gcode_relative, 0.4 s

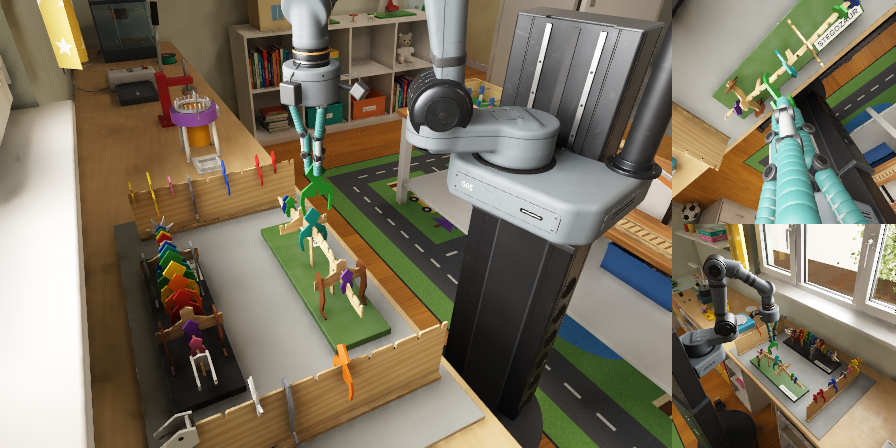R 345 -251 303, 0 0 -100, -24 -97 0, 8. Base. Camera 832 391 710, -53 -63 -56, -76 65 0

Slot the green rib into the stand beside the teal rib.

G91 G1 X-0.2 Y-0.9 Z-48.6 A0.0 B0.0 C0.0 S0.3
